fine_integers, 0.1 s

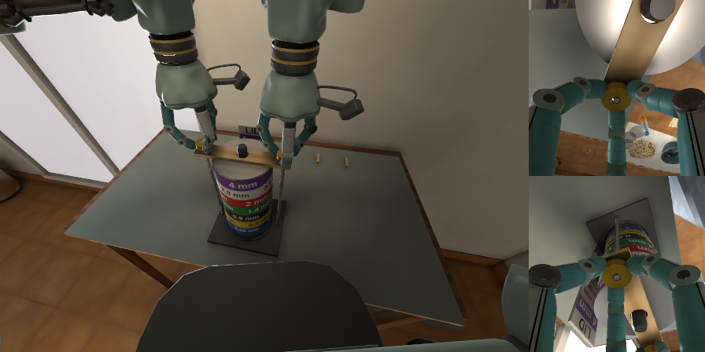R 386 -59 297, 0 0 -100, -41 91 0, 23, tips 0 -20 146, 17 9 146, -18 9 146. L 429 104 297, 0 0 -100, -81 -58 0, 23, tips 0 19 146, 18 -9 146, -17 -10 146. Base. Head -3 47. Camera 106 -4 537, 68 -4 -73, -6 -100 0
38627,-5879,29652,-6534,30708,-37,2341,0,-2003,14585,1698,931,14575,-1755,898,14569,42937,10397,29738,-27948,14306,76,2304,0,1943,14553,1753,-944,14582,-1662,-966,14583,0,0,0,-561,8164

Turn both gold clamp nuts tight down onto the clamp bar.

38564,-5842,29750,3277,31243,-51,874,0,-835,14103,221,224,13879,-354,95,13871,42972,10327,29717,-22252,22141,73,854,0,840,14049,377,102,13840,-133,-408,13871,-1,25,1,-561,8164
